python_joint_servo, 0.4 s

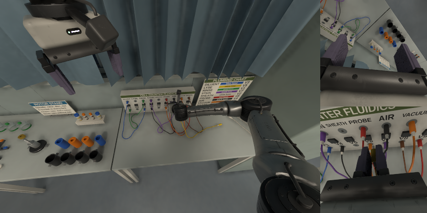R joints 63 69 -85 112 10 -70 -84, 557 -455 183, 74 -45 -50, -51 -86 1, 12. L joints 137 -1 -106 64 139 -98 62, 471 -76 597, 0 0 -100, 0 100 0, 94. Torso joints 377. Base. Camera 220 -51 725, 51 -44 -74, -65 -76 0
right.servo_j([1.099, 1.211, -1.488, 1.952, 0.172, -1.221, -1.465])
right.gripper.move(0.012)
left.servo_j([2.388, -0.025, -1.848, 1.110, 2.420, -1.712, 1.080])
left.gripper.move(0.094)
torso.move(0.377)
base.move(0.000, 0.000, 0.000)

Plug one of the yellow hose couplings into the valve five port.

right.servo_j([1.104, 0.948, -1.477, 1.711, 0.161, -1.274, -1.461])
right.gripper.move(0.000)
left.servo_j([2.388, -0.024, -1.847, 1.114, 2.422, -1.710, 1.082])
